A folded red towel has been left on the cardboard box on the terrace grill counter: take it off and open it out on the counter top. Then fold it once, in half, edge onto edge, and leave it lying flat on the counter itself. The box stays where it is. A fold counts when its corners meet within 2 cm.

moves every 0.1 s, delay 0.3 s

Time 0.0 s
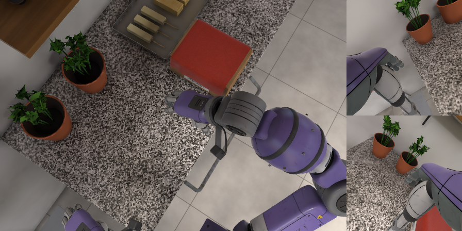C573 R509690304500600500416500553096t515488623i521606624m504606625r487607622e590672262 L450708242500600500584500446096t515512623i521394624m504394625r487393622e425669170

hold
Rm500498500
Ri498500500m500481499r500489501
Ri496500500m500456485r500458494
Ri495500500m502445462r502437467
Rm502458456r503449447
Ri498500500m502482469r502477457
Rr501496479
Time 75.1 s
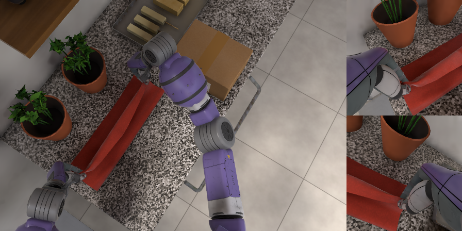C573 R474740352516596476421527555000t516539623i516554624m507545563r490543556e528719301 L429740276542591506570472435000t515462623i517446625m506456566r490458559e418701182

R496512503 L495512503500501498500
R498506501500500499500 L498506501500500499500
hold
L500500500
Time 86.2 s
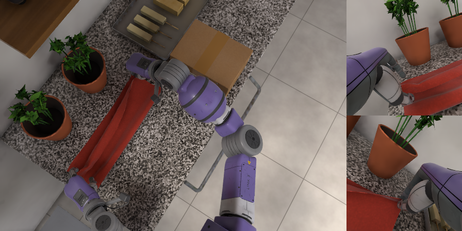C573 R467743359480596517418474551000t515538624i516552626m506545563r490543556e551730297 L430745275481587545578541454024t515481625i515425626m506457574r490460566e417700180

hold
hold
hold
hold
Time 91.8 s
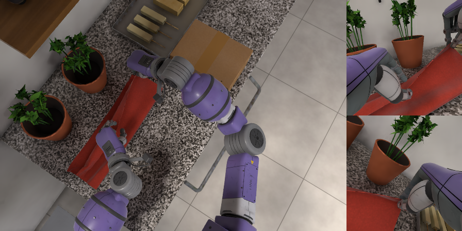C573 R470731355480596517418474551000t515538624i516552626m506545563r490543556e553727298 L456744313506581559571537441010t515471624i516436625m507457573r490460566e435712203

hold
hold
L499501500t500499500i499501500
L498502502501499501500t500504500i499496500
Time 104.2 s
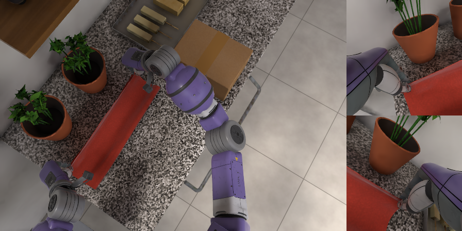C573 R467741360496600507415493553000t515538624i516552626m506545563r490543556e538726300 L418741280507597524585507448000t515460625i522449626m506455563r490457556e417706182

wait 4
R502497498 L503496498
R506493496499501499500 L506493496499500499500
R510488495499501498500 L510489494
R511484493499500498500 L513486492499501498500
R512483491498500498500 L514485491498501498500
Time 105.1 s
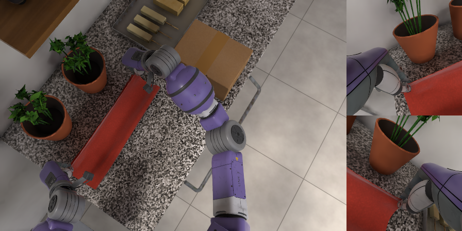C573 R468740360496600507416493553000t515538624i516552626m506545563r490543556e539726300 L419740279507597524585507448000t515460625i522449626m506455563r490457556e417705182

R514485491498500498500 L514486490498501498500
R515486491499500498500 L515487490498501498500
R515487491499500498500 L515488490499500498500
R514490491 L514490491499500498500
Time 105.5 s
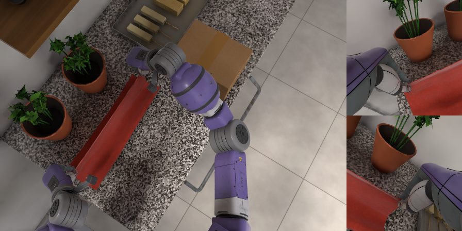C573 R473733356499600504416497554000t515538624i516552626m506545563r490543556e541724300 L425734276510597522584504447000t515460625i522449626m506455563r490457556e417702181

R513493492499500499500 L513493492
R510496494 L511496494
R507497495 L508498495
R504499497 L503499497
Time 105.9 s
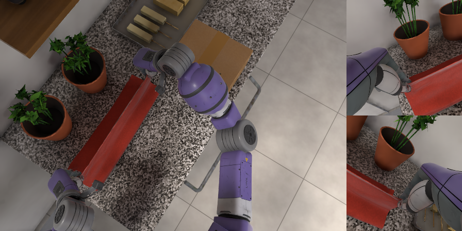C573 R480728353501600504416499554000t515538624i516552626m506545563r490543556e546722300 L431729272513597520584500446000t515460625i522449626m506455563r490457556e417700180

hold
L500500500
hold
hold
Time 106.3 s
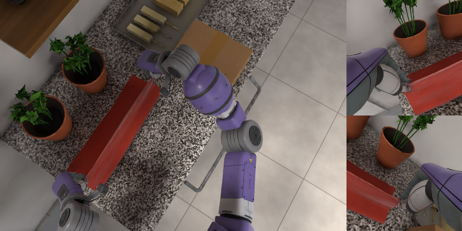C573 R482727351502600503416500554000t515538624i516552626m506545563r490543556e549721299 L434728270513597520584500446000t515460625i522449626m506455563r490457556e417699180

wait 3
R497503502 L498503502
R494507504 L495507503
R491512506 L491510505e499502499
R489514507e495503500 L489512507
R488515507 L488513507
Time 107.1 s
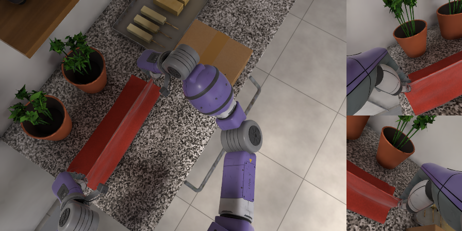C573 R482728351502600503416500554000t515538624i516552626m506545563r490543556e549721300 L434729270513597520584500446000t515460625i522449626m506455563r490457556e417699180

R487515508 L488514507
R487516508 L488514507
R487516508 L488515507
R488515507 L488515507
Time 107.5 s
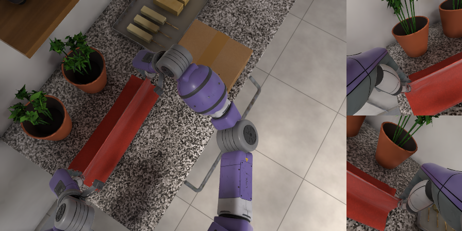C573 R477734354502600503416500554000t515538624i516552626m506545563r490543556e546723300 L430734273513597520584500446000t515460625i522449626m506455563r490457556e416701180

R488515507 L488516507
R488516507 L488516507
R488516507 L488515507
R489514507 L489514507
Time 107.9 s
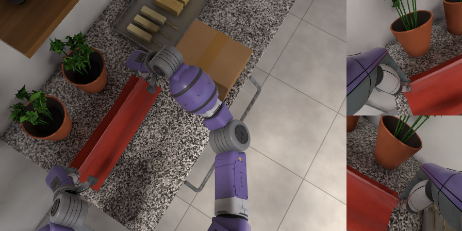C573 R472741357502600503416500554000t515538624i516552626m506545563r490543556e541725300 L424740276513597520584500446000t515460625i522449626m506455563r490457556e416705181

R491512506 L491512506
R494509504 L493509504
R495506503 L495507503
hold
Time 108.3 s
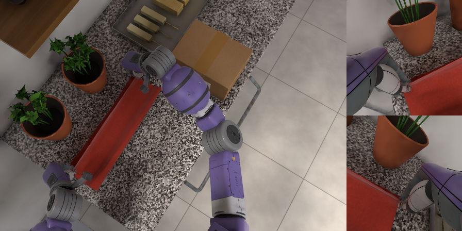C573 R466747360502600503416500554000t515538624i516552626m506545563r490543556e535727300 L419747279513597520584500446000t515460625i522449626m506455563r490457556e417709182

L499501500
R501501500
R500501500
hold
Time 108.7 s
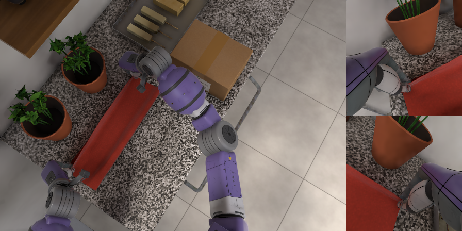C573 R464750362502600503416500554000t515538624i516552626m506545563r490543556e533728300 L417750280513597520584500446000t515460625i522449626m506455563r490457556e417711183

hold
R499500500 L498500501
R498500501t501511496i502490496m500500502r500499502 L496501503t501488495i497511495m500501502r500501502
R497500502501499501500t501501499i500502499m500499507r500499505 L496501503501499501500t500498498i496501498m500501506r500503506
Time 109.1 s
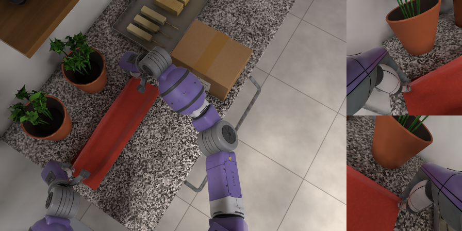C573 R464750362502600503416500554000t515538624i516552626m506545563r490543556e533728300 L417750280513597520584500446000t515460625i522449626m506455563r490457556e417711183

R496500502t501500500i500503500m500500508r500498509 L497500502t501498499i496498500m500501510r500502506
R497500502501500502500t500493500i499509499m500500506r500498508 L497499502501500502500t502503499i497491500m500500509r500503507
R496500502501500502500t499495501i499506500r500499505 L497499502501500502500t503497499i498495500r500501506
R496500502501500502500t500492500i499508500m500500502r500500502 L497500503502499502500t503503499i498491498m500500502r500500504
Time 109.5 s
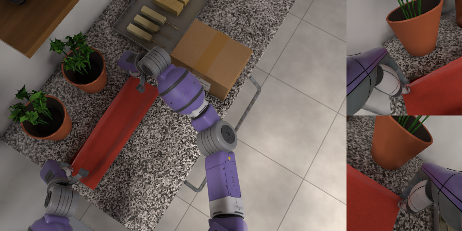C573 R463750362501600504415499553000t515539624i517554626m506544567r490542559e532728300 L415751281512597521585501447000t512462625i518450625m506456567r490459559e417712183

R496499502502500502500t500497500i499503500m500500502 L496500503502499502500t501502500i500496500
R496500503502500502500t500493500i499507500 L495500502501500502500t500508500i499493500e500497500
R495501503501500502500t500494500i500507500m500499501 L495500502501500502500t499512501i499490501
R495501503501500502500i500506500m500499501 L496501503501499502500
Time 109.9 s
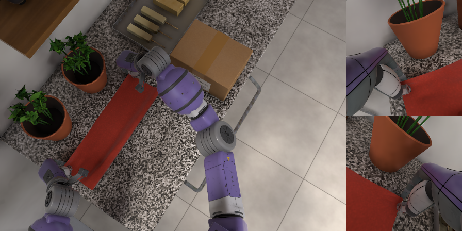C573 R462750363498600505415496553006t515532624i516562625m506544572r490540566e531728299 L414750282509597523585505448000t516463624i516443625m506456574r490460566e418712183

R496502503501500502500t500497500 L497503503501499501500t500506500
R497503503 L498503502501500501500
R497503502 L497503501
R497502501 L497502501
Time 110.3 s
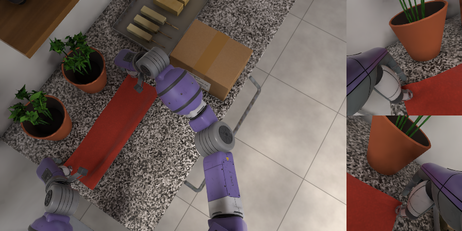C573 R459750364495600507416492553015t515526624i515568625m506544574r490540566e531729299 L412751284506597524585508448015t515474625i515433625m506456574r490460566e418711184

hold
hold
hold
R500496500 L500496500
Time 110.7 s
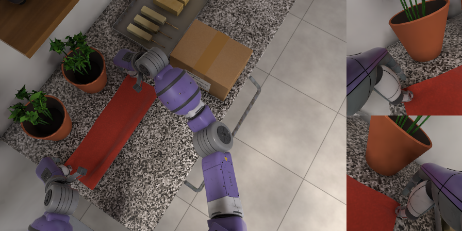C573 R458752365495600507416492553016t515525624i515569625m506544574r490540566e529729299 L410752284505597525585509448016t515475624i515432626m506456574r490460566e418712184

R501491499 L501491499
R504486498501500501500 L504486498
R506483496501500502500 L506483496501499502500
R508484495502500503500 L508484495502499503500
R508487495502500503500 L508488495502499503500
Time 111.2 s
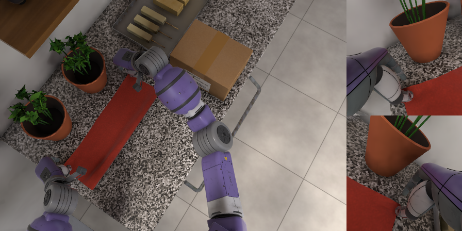C573 R458750365495600507416492553016t515525624i515569625m506544574r490540566e529728299 L411750284506597525585509448016t515475624i515432626m506456574r490460566e418711184

R505493497 L505493497501499502500
hold
hold
hold
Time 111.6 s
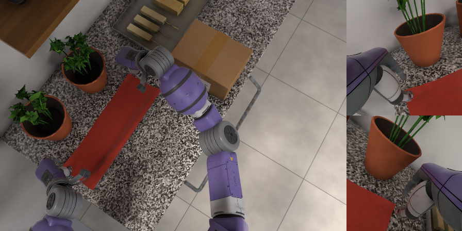C573 R461743363491599510416487553016t515525624i515569625m506544574r490540566e535728300 L414743282502596527585513449016t515475624i515432626m506456574r490460566e417708182

R502492498501500501500 L498499495502502500500
R505483496 L495497489504504500500e489499480
R508473493501500501500 L491495481507506499500
R511467491501500502500 L489494477509508498500
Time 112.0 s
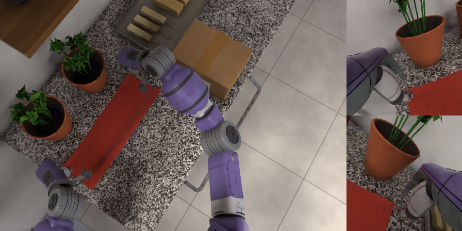C573 R462742363490599510416487553016t515525624i515569625m506544574r490540566e535728300 L414743282501596528585514450016t515475624i515432626m506456574r490460566e417708182

R513467489501500502500 L488498475510509498500
R515469489501500502500 L488501475511510497500
R515472488501500502500 L488504476511509497500
R516474487501500502500 L488505478511508496500
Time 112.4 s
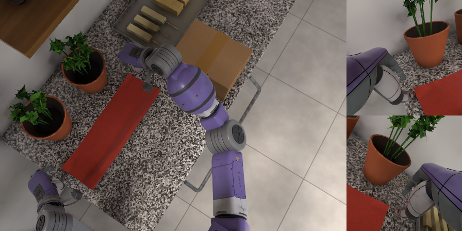C573 R466730360488599512417483552016t515525624i515569625m506544574r490540566e538725300 L410740274506592538580519443016t515475624i515432626m506456574r490460566e411710170

R519473486501499502500e520490499 L489506480510508496500e497513464
R521472484501499502500 L491505483509507497500e498508468
R519473485501500502500 L493505486508506497500e500509475
R516477487 L494504488507505498500e501509480
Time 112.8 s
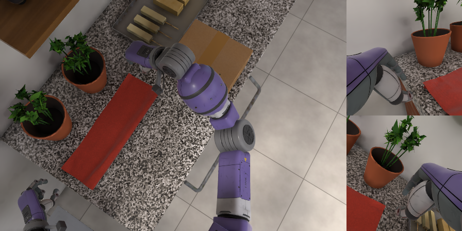C573 R472718354485598514417480552016t515525624i515569625m506544574r490540566e544722300 L406742264516584551573525437016t515475624i515432626m506456574r490460566e406718151

R512483491500500501500 L494503491505503498500
R509489494500500501500 L496503494503502498500
R505495497
hold
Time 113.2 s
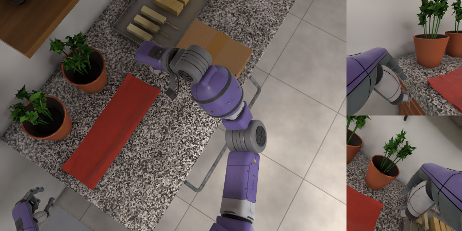C573 R480707348482597516417477551016t515525624i515569625m506544574r490540566e552717299 L403743258523577559569530434016t515475624i515432626m506456574r490460566e406721139

hold
L502500507499499502500
L504499516497498504500
L507498526495496505500
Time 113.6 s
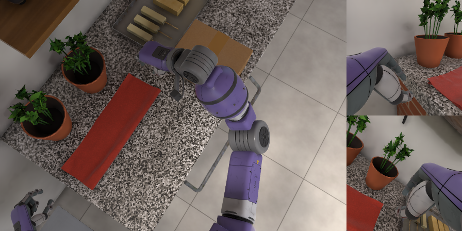C573 R482705347482597516418476551016t515525624i515569625m506544574r490540566e554716299 L402744258525576560568530433016t515475624i515432626m506456574r490460566e406722137

L508498532493495506500
L509499534493495507500e504491544
L509500534494495507500e506490541
L509504534496496505500
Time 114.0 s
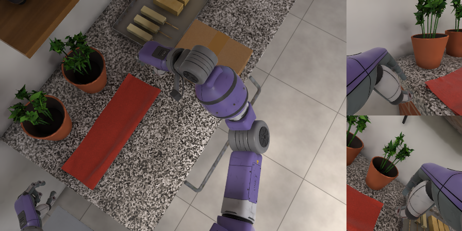C573 R482705347482597516418476551016t515525624i515569625m506544574r490540566e554716299 L404743266518580557569531435016t515475624i515432626m506456574r490460566e406722145

L508509530
L504511517
L501512506500500501500
L500510500
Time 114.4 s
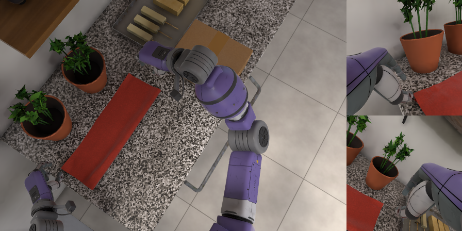C573 R482705347482597516418476551016t515525624i515569625m506544574r490540566e553717299 L407745280508586551570531436016t515475624i515432626m506456574r490460566e409719163

L500507500
L500506500
L500504500
L500502500
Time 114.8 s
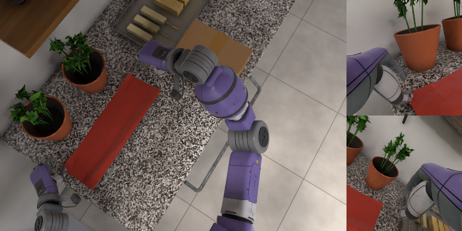C573 R482705347482597516418476551016t515525624i515569625m506544574r490540566e553717299 L408749283507586551570532436016t515475624i515432626m506456574r490460566e411722168

L500502500
hold
hold
hold
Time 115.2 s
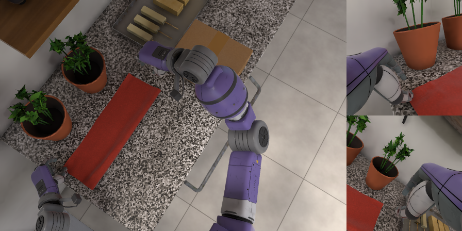C573 R482705347482597516418476551016t515525624i515569625m506544574r490540566e553717299 L408751283507586551570532436016t515475624i515432626m506456574r490460566e411723168

Lt499502501
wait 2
L500494500
L499487499t499503500
L498484491501501499500t500501500e495489488
L496485481503502497500
L494489473504503496500t500499500
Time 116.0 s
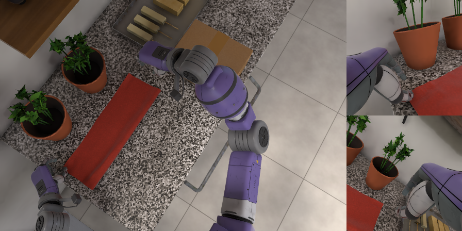C573 R482705347482597516418476551016t515525624i515569625m506544574r490540566e553717299 L408750283507586550570531436016t515475625i515432626m506456574r490460566e411723168

L493494469504504496500
L494496469504504496500
L494497469504504496500
L495497472503504497500e497497466
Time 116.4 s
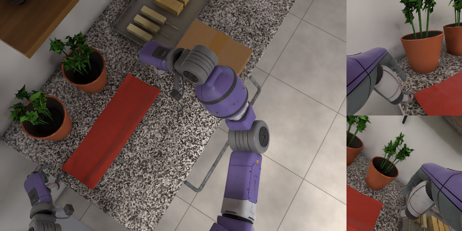C573 R482705347482597516418476551016t515525624i515569625m506544574r490540566e553717299 L406744276512584553570531436017t515476625i515432626m506456574r490460566e408720159

L496497477502503497500
L497498483502502498500
L497499488502501498500
L498500493
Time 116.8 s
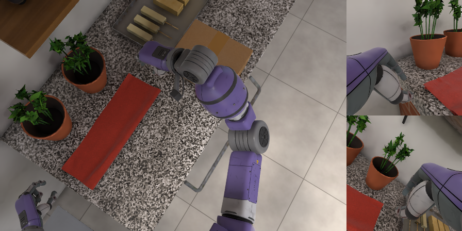C573 R482705347482597516418476551016t515525624i515569625m506544574r490540566e553717299 L404742262519580557568532433016t515476625i515432626m506456574r490460566e406721144

hold
L500500500
hold
hold
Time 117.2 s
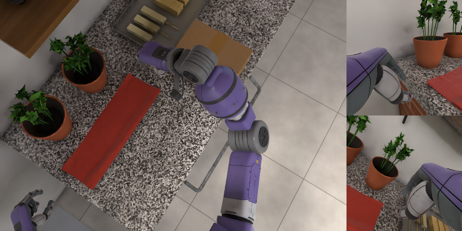C573 R482705347482597516418476551016t515525624i515569625m506544574r490540566e553717299 L403741257522578559567532433016t515476625i515432626m506456574r490460566e406721137

hold
hold
hold
hold
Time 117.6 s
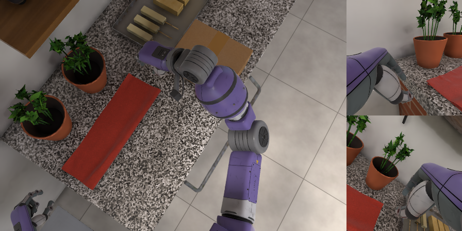C573 R482705347482597516418476551016t515525624i515569625m506544574r490540566e553717299 L403741257522578559567532433016t515476625i515432626m506456574r490460566e406721137

hold
hold
hold
hold
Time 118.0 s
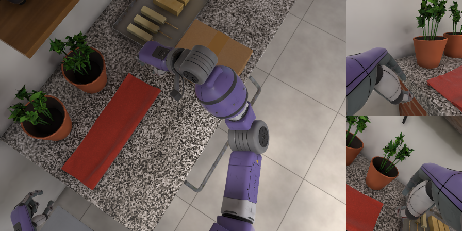C573 R482705347482597516418476551016t515525624i515569625m506544574r490540566e553717299 L403741257522578559567531433016t515476625i515432626m506456574r490460566e406721137

done
